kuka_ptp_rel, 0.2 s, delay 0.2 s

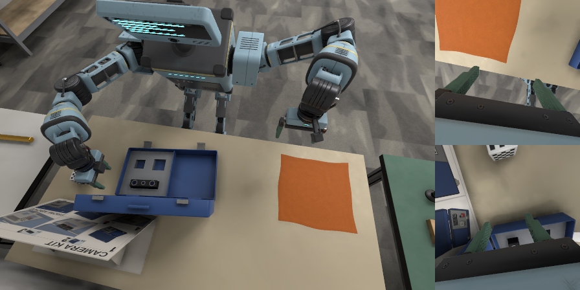R joints 130 29 -87 67 -88 97 -60, 647 -223 82, 1 1 -100, -99 -15 -1, 69. L joints 31 119 16 105 121 -93 20, 420 457 207, 0 0 -100, 0 -100 0, 110. Torso joints 284. Base. Camera 838 285 823, -48 -12 -87, -19 98 -3

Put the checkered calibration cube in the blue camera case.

R: PTP_REL {A1 -0.04, A2 2.72, A3 0.03, A4 -3.46, A5 -0.79, A6 0.19, A7 -6.44}
R: GRIP(77.7)
